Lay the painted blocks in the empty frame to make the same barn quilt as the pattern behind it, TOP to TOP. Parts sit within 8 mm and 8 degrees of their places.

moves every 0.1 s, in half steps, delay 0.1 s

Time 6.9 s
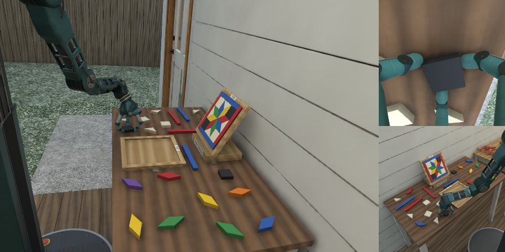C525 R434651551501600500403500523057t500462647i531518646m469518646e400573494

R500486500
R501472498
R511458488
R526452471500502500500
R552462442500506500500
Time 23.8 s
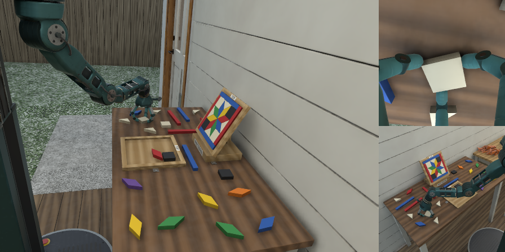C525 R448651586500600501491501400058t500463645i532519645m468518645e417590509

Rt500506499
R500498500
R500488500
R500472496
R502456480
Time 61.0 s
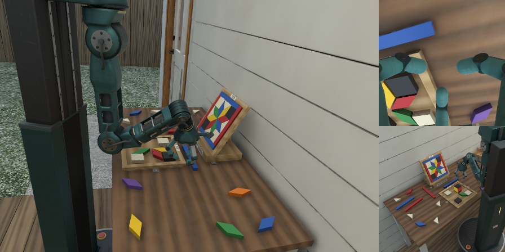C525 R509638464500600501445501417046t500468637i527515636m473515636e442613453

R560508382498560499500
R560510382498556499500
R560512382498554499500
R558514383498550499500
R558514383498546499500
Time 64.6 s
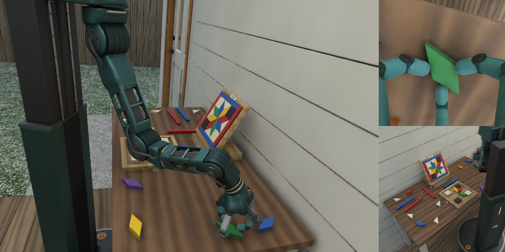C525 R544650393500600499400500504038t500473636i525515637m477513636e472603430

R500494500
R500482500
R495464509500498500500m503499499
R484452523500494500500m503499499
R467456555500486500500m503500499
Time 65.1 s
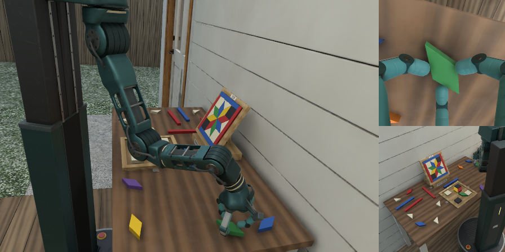C525 R544647393500600499400501503038t500473636i525515637m477513636e472603430

R444472590500478500500m503500499
R430486614499470502500m503500499
R423492622501466503500m503500499
R422494624502462501500m503500499
R423496622502458501500m503500498
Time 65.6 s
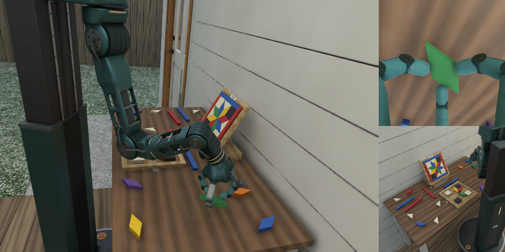C525 R530640416501600499402500482038t500473636i525514637m477513636e459610442

R426496621501454503500m503500498
R425498623501450503500m503500498
R425500623502444501500m503500499
R425502623502438501500m503500499
R423504622502434501500i495497497m503500499
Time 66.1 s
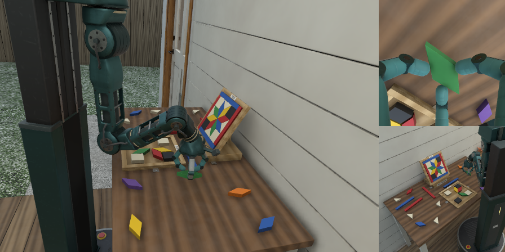C525 R510639448501600498418500443038t500473636i525514637m477513636e439613453

R423506622502428504500m503500499
R425508623502424504500m503500499
R425510623503420502500m503500499
R425512623502418501500m503500499
R425514623502418501500m503500499
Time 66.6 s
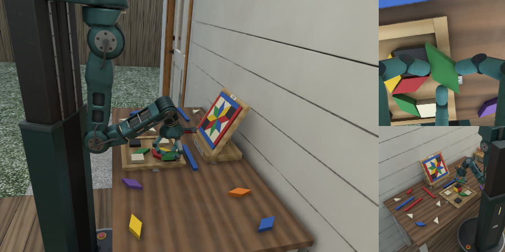C525 R489640483501600498476499403038t500473636i525514637m477513636e428612449

R427514620502424504500m503500499
R432514611502432504500m503500499
R446512591503446502500m503500499
R462508563503464502500i495496497m503501499
R479504536502480501500m503501499
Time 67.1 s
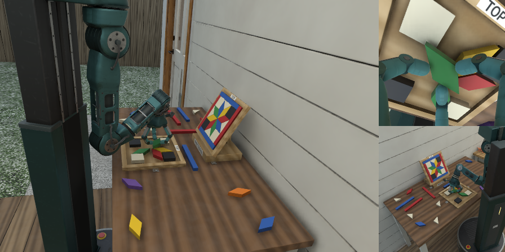C525 R473643508501600498531498405038t500473636i525514637m477513636e436613449

R491502516502492501500i495497497m502501499
Rt500500501i496497498m502501500
Ri496497498m502501500
Ri496497498m502500500
R502500501t500501499i496497498m502500499
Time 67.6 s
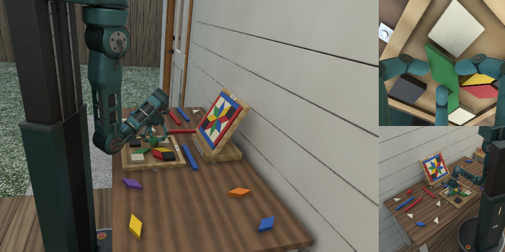C525 R470644513501600499539499408039t500472637i525514636m477513636e438613451

R502498501501500503500i496497498m502500499
R504504500i496497498m502500499
R503516499i496497498m502500499
R500522500i498499499m501500500
R498518499t500500501i499500500
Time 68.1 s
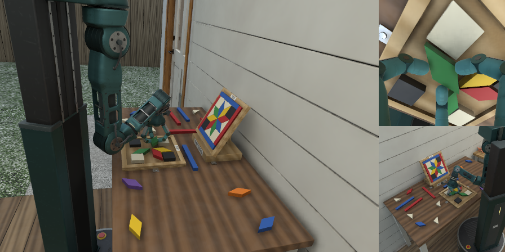C525 R471645513499600500539500408039t500472637i525514636m477513637e438613451

R500510500t500499500i501501500m499501500
Rt500498500i502501500m498501500
Rt500497500i503502501m497502500
Rt500497500
Ri503502501
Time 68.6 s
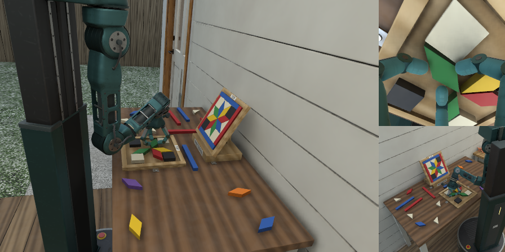C525 R471648513499600500539500408042t500470637i525515636m475514637e437613450

Ri504502501
hold
R507492492500506500500
R519476479500514500500i503502502
R543470453500530500500i500500501m499501500
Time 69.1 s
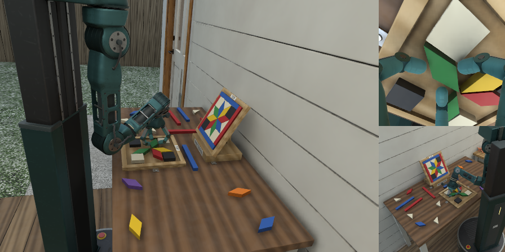C525 R471647512500600500538500407047t500468637i528516636m474515637e437613450

R570478425500550500500i498499500
R590488404500566500500
R596494396498570499500
R598494397498570499500
R598496397498568499500
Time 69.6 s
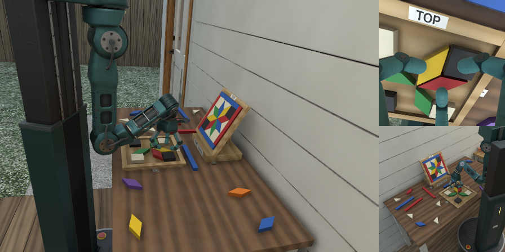C525 R489642493499600501494501400047t500468637i528516637m473516637e434613451

R599496395498566499500
R599498395497562498500
R599498395496558500500
R599500395497554501500
R599502395498548499500
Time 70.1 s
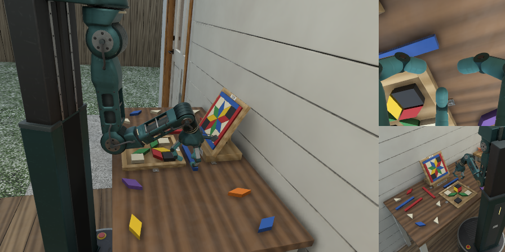C525 R514641466499600501441500420047t500468637i527516637m472516637e445613453

R598504397497544498500
R598504397497540498500
R598506397498536499500
R599508395498534499500
R599510395498532499500
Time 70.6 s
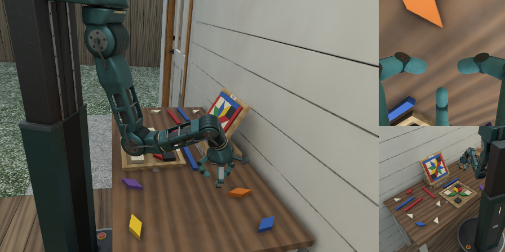C525 R539642439499600501414499448047t500468637i527516637m472516637e466609446

R598510397499528497500
R598512397498526496500
R596512400497524498500
R589512408498520499500
R572508426498516499500
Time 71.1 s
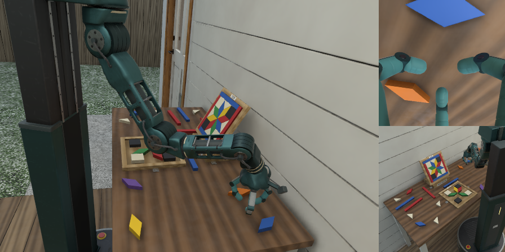C525 R564645412499600501404499472047t500468637i527516637m472516637e487596432

R549506450499510497500
R528502472498506496500
R510500490
hold
hold
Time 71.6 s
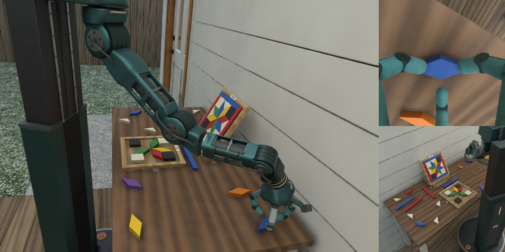C525 R575647400500600500402500480047t500468637i527516637m472516637e499583425

hold
hold
R502512501
R502522501t500502500i498499500m502499500
R502522501t500501499i497498498m502499499
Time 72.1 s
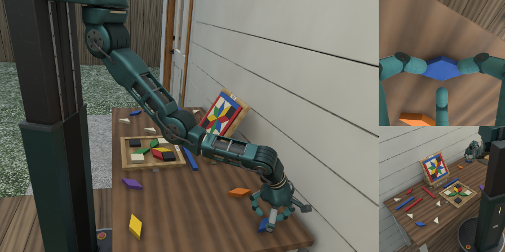C525 R575648400500600500402500480047t500468637i527516637m472516637e499583425

R502514501t500502499i495497498m503498498
Ri499500500m501499500
R500502500t500501500
Rt500503501
Rt500505500
